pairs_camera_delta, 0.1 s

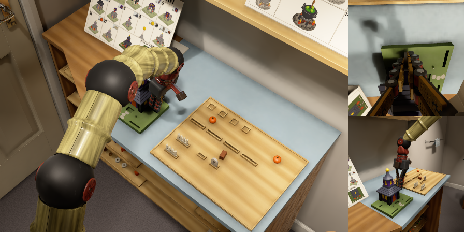R -62 -41 1595, -18 46 87, -65 60 -46, 6. Base. Camera 1305, 0 -61 -80

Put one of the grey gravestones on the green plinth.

position x=-4 y=+1 z=+3 rotation rx=+0.0 ry=-0.1 rz=-0.2 grip=-6 | base forward=+0 left=+0 turn_left=+0.0
